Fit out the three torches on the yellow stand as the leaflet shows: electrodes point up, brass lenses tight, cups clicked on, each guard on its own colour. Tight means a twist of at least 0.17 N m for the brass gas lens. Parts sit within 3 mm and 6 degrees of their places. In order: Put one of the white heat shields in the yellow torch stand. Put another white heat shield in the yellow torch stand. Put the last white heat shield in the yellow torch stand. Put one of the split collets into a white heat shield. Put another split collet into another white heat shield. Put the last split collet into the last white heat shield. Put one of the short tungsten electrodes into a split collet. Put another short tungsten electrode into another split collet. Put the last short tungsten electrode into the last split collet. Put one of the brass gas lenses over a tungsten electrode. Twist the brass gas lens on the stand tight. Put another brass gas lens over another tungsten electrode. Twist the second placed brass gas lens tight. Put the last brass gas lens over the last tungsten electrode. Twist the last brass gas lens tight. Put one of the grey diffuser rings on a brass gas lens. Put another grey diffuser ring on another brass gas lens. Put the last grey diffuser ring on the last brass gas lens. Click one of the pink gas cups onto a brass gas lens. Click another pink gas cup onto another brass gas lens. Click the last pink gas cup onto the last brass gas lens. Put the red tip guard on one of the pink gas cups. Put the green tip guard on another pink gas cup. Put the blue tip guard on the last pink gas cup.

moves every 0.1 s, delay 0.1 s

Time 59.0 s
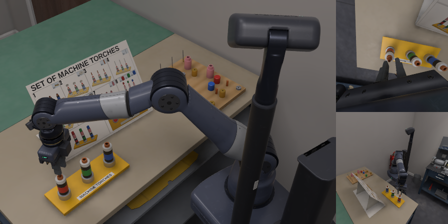C543 R417750463500600500528500596021e501673463

R537485535500503500500
R539493536500504500500
R539496537501505500500
R540498537501505500500
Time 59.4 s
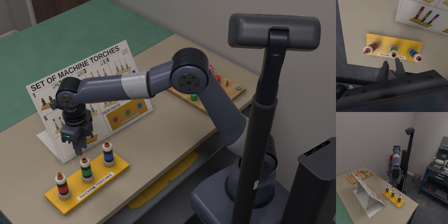C543 R433745479499600500533500594021e515662469

R541500537500504499500
R539502537500504499500
R539503537500504500500
R540504537500504500500
